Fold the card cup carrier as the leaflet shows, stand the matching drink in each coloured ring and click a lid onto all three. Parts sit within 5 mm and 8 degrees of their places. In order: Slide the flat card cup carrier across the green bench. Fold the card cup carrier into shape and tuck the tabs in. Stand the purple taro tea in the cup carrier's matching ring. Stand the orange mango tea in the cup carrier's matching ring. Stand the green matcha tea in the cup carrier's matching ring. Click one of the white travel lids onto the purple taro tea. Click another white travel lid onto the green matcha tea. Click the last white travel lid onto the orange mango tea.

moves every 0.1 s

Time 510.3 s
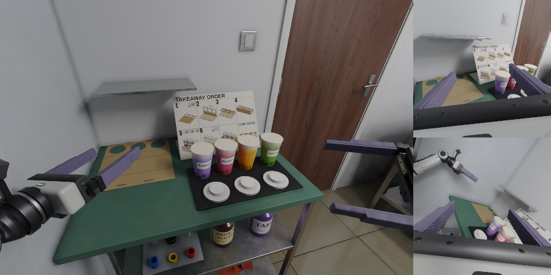C530 R559561321405507531526461588128e613598238 L443565345529507596594479473128e445614233 E481529

hold
B500500497
B500500491
B500500482
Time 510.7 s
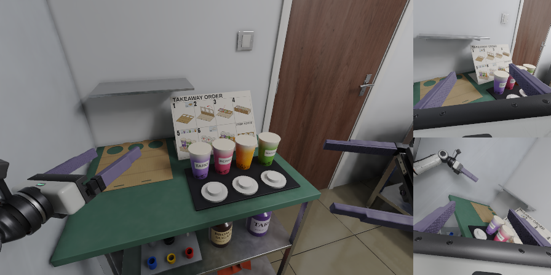C530 R559561321405507531526461588128e613598239 L443565345529507596594479473128e445614233 E481529

B499500472
R501500500 L501500500 B499500463
B499500455
L501500501 B499500448
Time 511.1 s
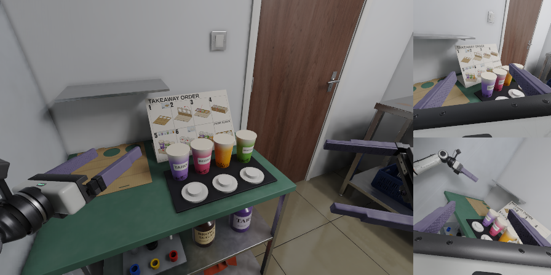C530 R559561321405507531526461588128e613598241 L443565345529507596594479473128e445614232 E481529

B499500441
R501500499 B498500435
B498500430
B498500426
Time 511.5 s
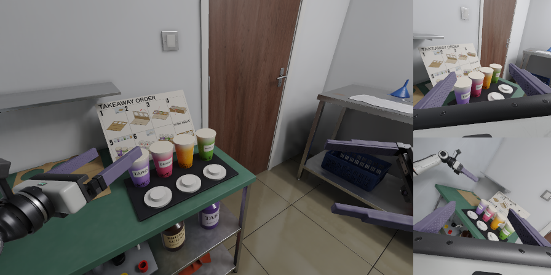C530 R559561321405507531526461588128e612598241 L443565346529507596594479473128e445614232 E481529

L501500500 B499500423
B498500421
B498500420
B498500421
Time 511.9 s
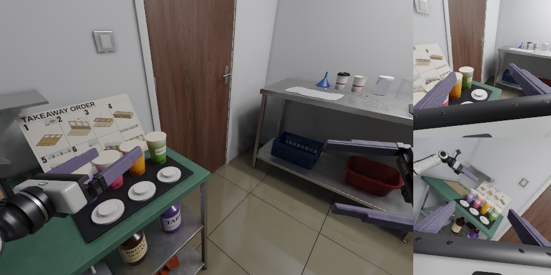C530 R559561321405507531526461588128e612598242 L443565346529507596594479473128e445614232 E481529

B498501422
B498501424
B499500428
B499500432
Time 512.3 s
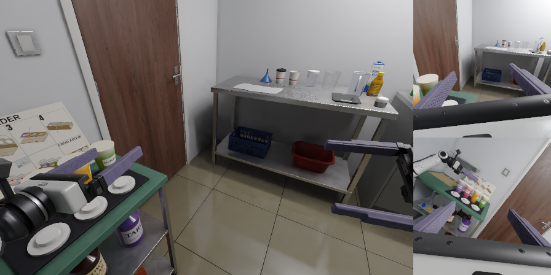C530 R559561321405507532526461588128e613598241 L443565346528507596594479473128e445614232 E481529

B499500438
L499500499 B499500444
B499500451
L499500500 B499500459
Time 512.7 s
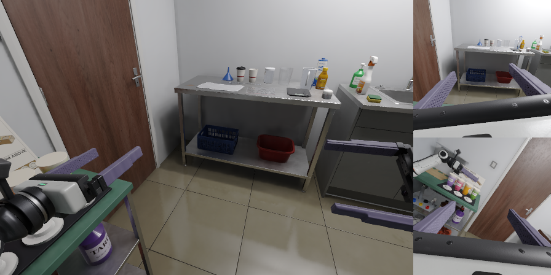C530 R559561321405507531526461588128e613598240 L443565345528507596594479473128e445614233 E481529

R499500500 B499500468
B499500476
L499500499 B500500485
R499500501 L499500499
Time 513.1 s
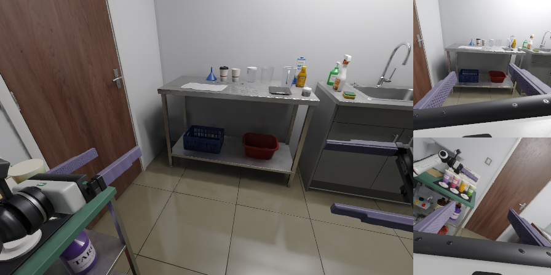C530 R559561321405507531526461588128e613598238 L443565345528507596594479473128e445614233 E481529

B505500499
B513500499
B522500497
B531500495
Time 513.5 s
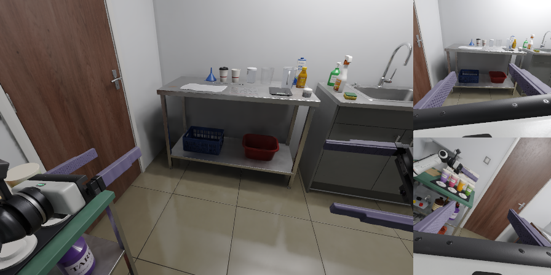C530 R559561321405507531526461588128e614598237 L443565345528507596594479473128e446614232 E481529

B540500494
B547500494
B553499493
B559499492
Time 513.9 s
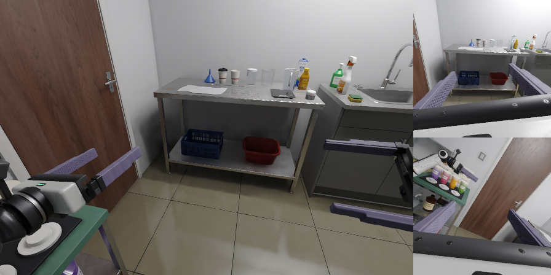C530 R559561321405507531526460588128e614598236 L443565345528507596594479473128e446614230 E481529

B563499491
B566500491
B567500491
B568499491
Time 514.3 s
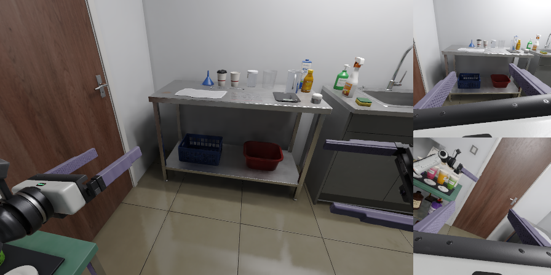C530 R559561321405507531526461588128e615598235 L443565345528507596594479473128e446614230 E481529

B567499490
R500500500 L500500500 B565499491
B561500492
B557500492
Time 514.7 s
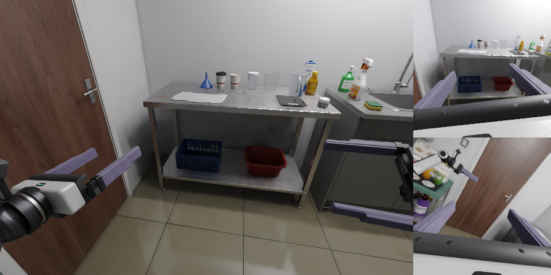C530 R559561321405507531526461588128e615598236 L443565345529507596594479473128e446614230 E481529

B551500493
B545500494
B537500495
B529499496
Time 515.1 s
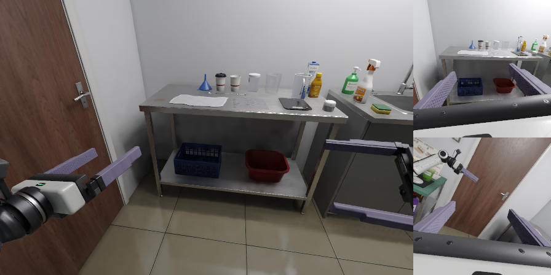C530 R559561321405507531526461588128e614598237 L443565345529507596594479473128e446614232 E481529

B520499497
B511500498
B503501501
B499500507
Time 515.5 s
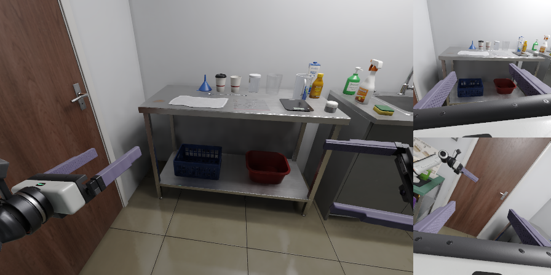C530 R559561321405507531526461588128e614598238 L443565345529507596594479473128e445614234 E481529

B499500515
B500500524
B500500532
R499500500 L499500500 B500500539
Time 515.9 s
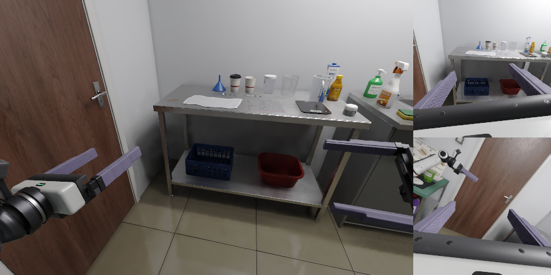C530 R559561321405507531526461588128e614598237 L443565345529507596594479473128e446614234 E481529

B500500546
R499500501 L499500500 B500500553
B500500559
L499500499 B499500565
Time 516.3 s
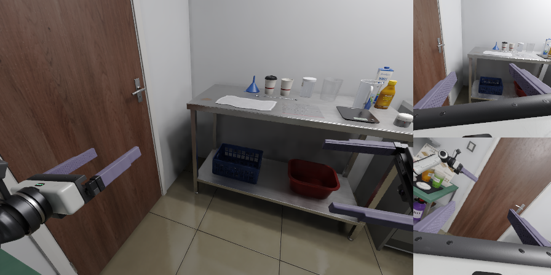C530 R558561321405507531526461588128e614598236 L443565345529507596594479473128e446614235 E481529

B499500570
B499500574
B500500576
B499500579
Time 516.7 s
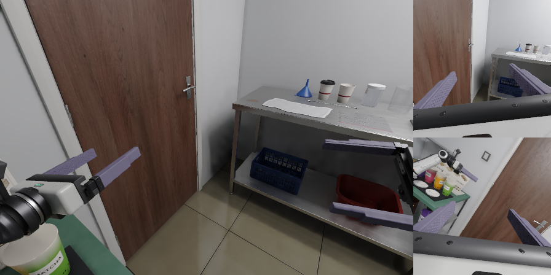C530 R558561321405507531526461588128e614598235 L442565345529507596594479473128e445614235 E481529

R499500500 B499500581
B499500581
R500500500500500500500 B499500580
B499500580
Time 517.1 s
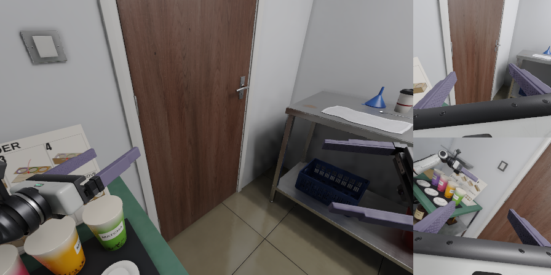C530 R558561321405507531526461588128e614598235 L442565345529507596594479473128e445614235 E481529

B500500578
B500499575
B499500571
B499500567
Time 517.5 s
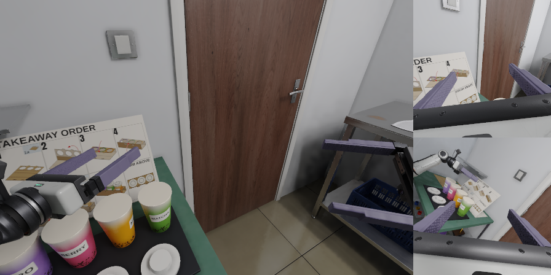C530 R558561321405507531526461588128e614598236 L442565345529507596594479473128e445614235 E481529

B499500562
R501500500 B500500556
B500500549
L500500501 B500500542
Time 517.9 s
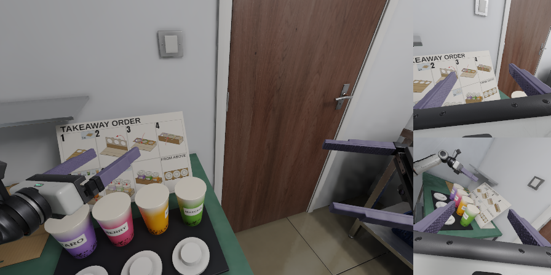C530 R558561321405507531526461588128e614598237 L442565345529507596594479473128e445614234 E481529

B499500535
B499500527
R501500499 L501500500 B500500519
B500500511
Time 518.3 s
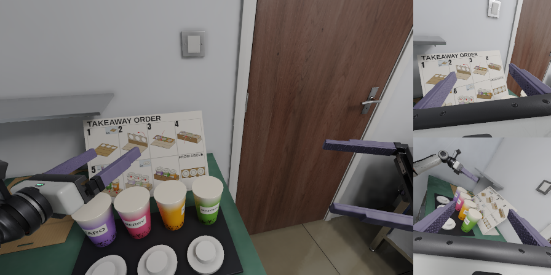C530 R558561321405507531526461588128e614598238 L443565345529507596594479473128e445614234 E481529

R501500500 L501500501
hold
hold
L500500500
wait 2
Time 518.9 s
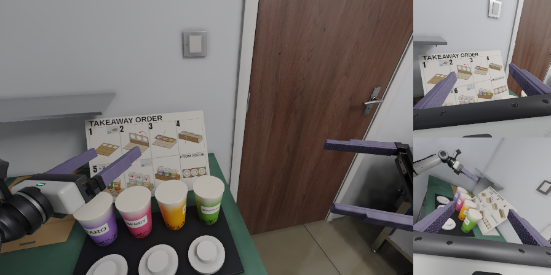C530 R559561321405507531526461588128e613598239 L443565345529507596594479473128e445614234 E481529

E501500
E514506
E541518
E573533
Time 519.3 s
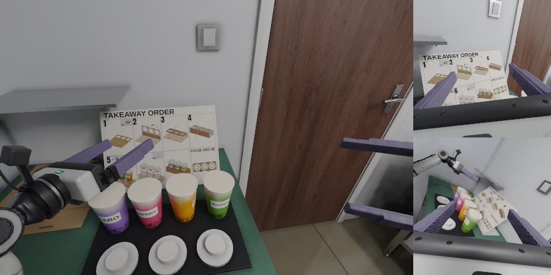C532 R568560315409507540534461585128e614597228 L455564350538507592591479464128e446613239 E487532

E597543
E602545
E587538
E555524
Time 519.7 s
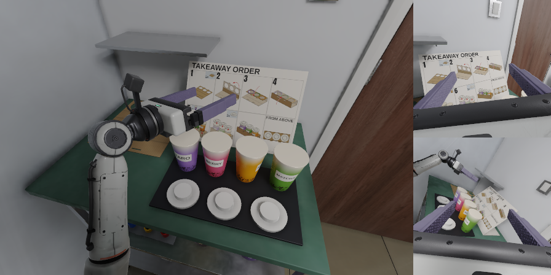C542 R597556283432507573565461565128e605593184 L507560360571507570570479431128e456609261 E510542

hold
hold
hold
hold
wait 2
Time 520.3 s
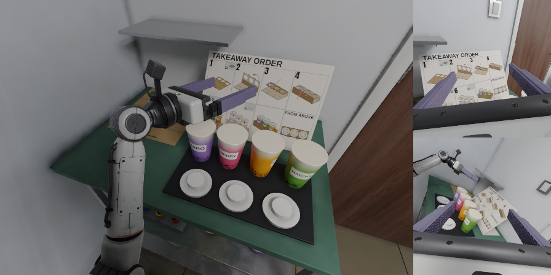C544 R600555277436507577569461561128e603592178 L515559359575507566566479427128e458609263 E514544

R481508504499497499460 L496499504509498507500
R462515509498494498460 L492498509519495515500
R452519511498493498460 L488497512527494522500
R450520510497492497500 L485496512533493527500
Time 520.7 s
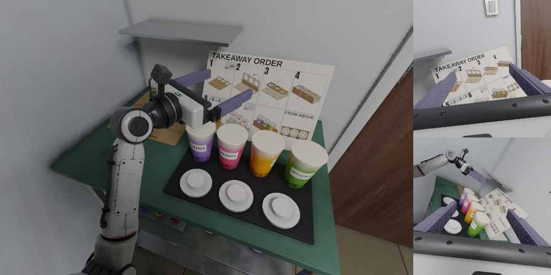C544 R587561280431510572564460566111e600595178 L512558362570505571571512430128e451609265 E514544

R450521510497492497460 L483494511535493529500e461502505
R450521511497492497460 L483493510534493529500e458499506
R449520511497492498460 L484493510534493529500e457496507
R449520511497491497460 L485493509534493530500
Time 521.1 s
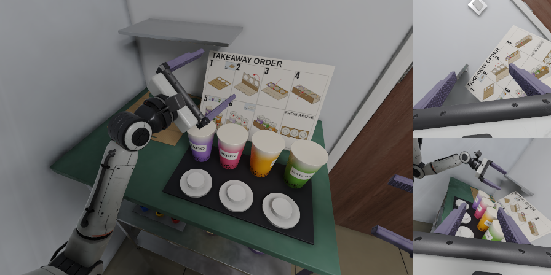C544 R564570285423516562553461575065e599596179 L505555367561495579557572461128e433609267 E514543

R450521511498492497465 L485494509534493530500
R451521511498492497500 L486495509534494530500
R450520511497492497500 L487498509534494530500
R450521511497492497500 L488500509534494529500
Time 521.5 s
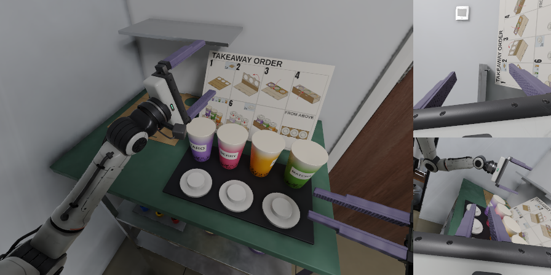C544 R542578289417521551541462583030e602597187 L499553371559481579516598512128e416604270 E514543

R451521511497492497500 L489503507534495529500
R451521512497491497500 L489504506534495529500
R451521515496491497500 L489504505535496529500
R453521517496492496500 L489504504535496530500
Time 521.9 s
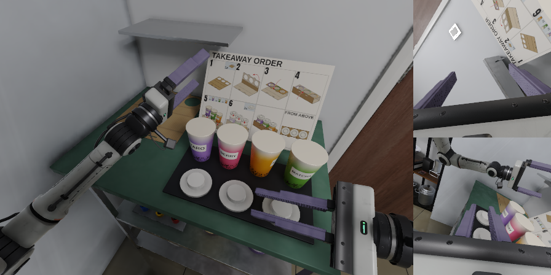C544 R519587295412526539528464589030e601602204 L494555374565469570472576559128e403596272 E514543

R454521520494497496500e478513542 L488504503534496530500
R455521523492503496500e471514537 L488505502534497529500
R456520526491505496500e467513536 L488504503535498529500e489486508
R458520529491506496500e465510536 L488506503535499529500
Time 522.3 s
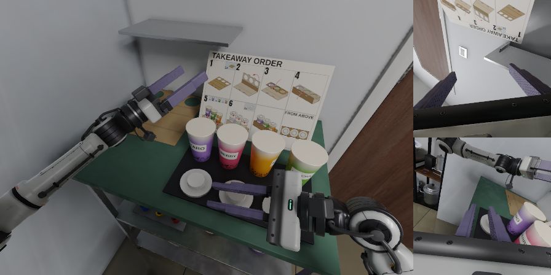C544 R499596304413535535526472592030e589608222 L489557375576468556446516583128e396589275 E514543

R459520531491507495500e463506535 L488507503535499529500
R460520531491507495500e461503534 L487508502535500528500
R461519532490507495500e459500534 L486509502535501528500
R461520533490507495500e458496533 L485512502536502528500
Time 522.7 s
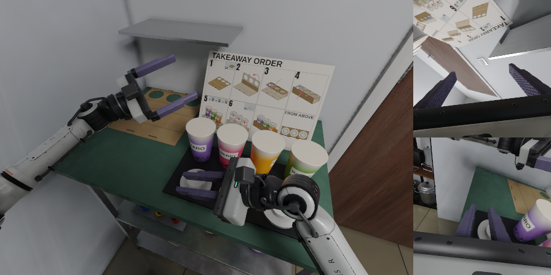C544 R481604317419545537533483593030e572609236 L483561376589479541454449573128e394583280 E514543

R460520533490507496500 L485514502536503529500
R461519532490507496500 L486517501535505529500
R464518529491507496500 L486521500534507529500
R467516526492506496500e469483527 L487524499534509528500
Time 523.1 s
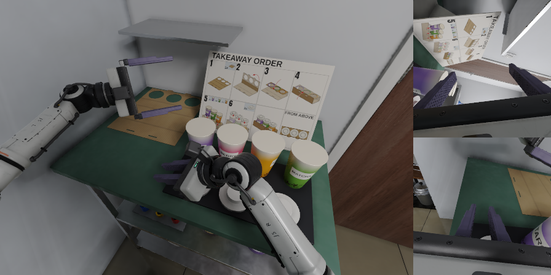C544 R463613330425555537541494591030e555604249 L476568376596502528492406533128e393576285 E514543

R472514523493505496500e482479529 L487527498534512528500
R478511519494504497500e491479527 L487529498533514529500
R489507511e497487516 L486530498532516529500
R497503504499502500500 L483530498531519528500
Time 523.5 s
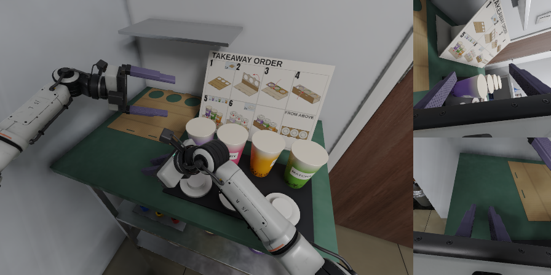C544 R454617337430561536545500589030e549597260 L470581376593533516536409481128e394569291 E514544

R501501501 L481529499529521528500
L479529500528523528500
L476529501526526527500
L474528501524528527500
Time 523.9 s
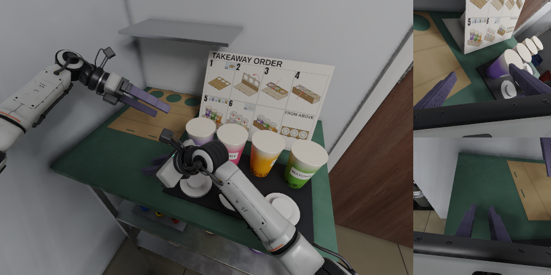C544 R454617338430561537547500589030e549597260 L460594376576565507551447432128e398562298 E514544

L473527502522530527500
L471527503519532528500
L470525504516533528500
L470524504514535527500
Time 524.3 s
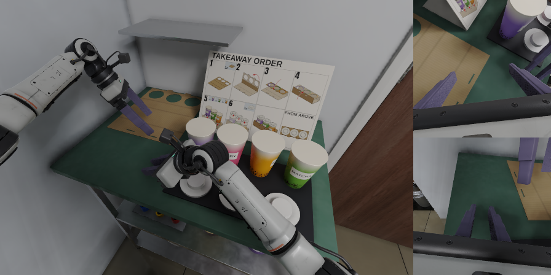C544 R454617338430561537547500588030e549597259 L447606377544590500523489403128e404555303 E514544

L470522505511536527500
L470520506508535527500
L476515505504529522500
L483510504502520516500
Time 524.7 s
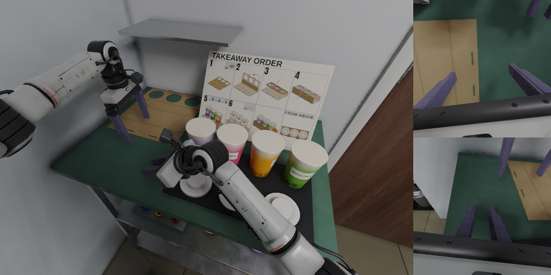C544 R454617338430561537547500588030e549597260 L435614379507600498474500404128e411552308 E514544

L491505502501511508500
hold
hold
hold
hold
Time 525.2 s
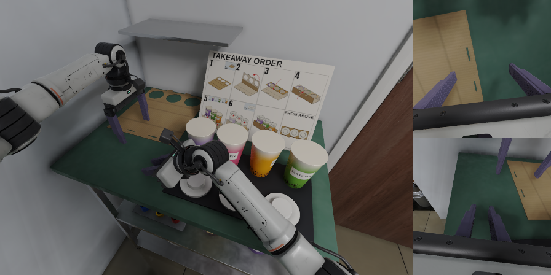C544 R454617338430561537547500589030e549597260 L433616379500600499464498407128e412551308 E514544

L495515502500499500500
L491528503500498500500
L492530502500498500500
L496522501
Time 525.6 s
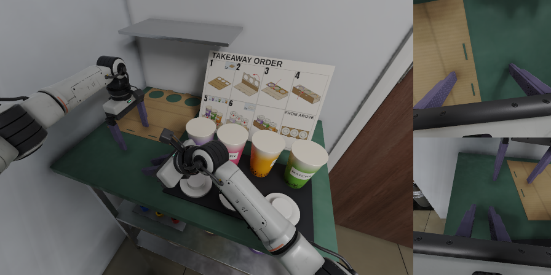C544 R454617338430561537547500588030e549597259 L430626380500600498466498406128e413554308 E514544

L498512498
L498504495
L496503488
L493503481
